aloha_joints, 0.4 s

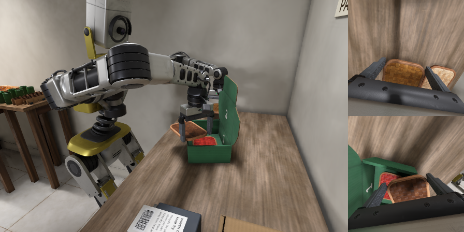R joints 109 8 -109 96 108 -73 120, 391 26 117, 0 0 -100, -62 -79 0, 105. L joints 107 84 -116 105 89 -81 -67, 371 436 62, 0 0 -100, -100 -4 0, 104. Torso joints 359. Base. Camera 607 -590 465, -41 83 -38, 90 43 -3
[1.863, 1.470, -2.024, 1.830, 1.560, -1.411, -1.172, 0.95, 1.901, 0.142, -1.895, 1.670, 1.885, -1.279, 2.091, 0.95, 0.359, 0.000, 0.000, 0.000]

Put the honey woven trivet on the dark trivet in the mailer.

[1.864, 1.470, -2.023, 1.831, 1.559, -1.411, -1.170, 0.86, 1.856, -0.036, -1.920, 1.429, 1.922, -1.272, 2.448, 0.86, 0.359, 0.000, 0.000, 0.000]
